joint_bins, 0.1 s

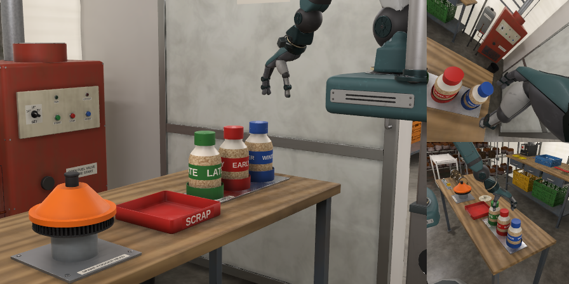R joints 17 12 139 -9 0, 469 -109 285, 0 0 -100, 96 -29 0, 85, tips 15 -4 124, 21 97 125, 4 97 125. Torso joints 801. Camera -489 1267 430, 65 -74 -17, -75 -66 0

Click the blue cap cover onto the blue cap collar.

128 128 129 128 128 226 128 128 128 128 128 128 128 128 128 128
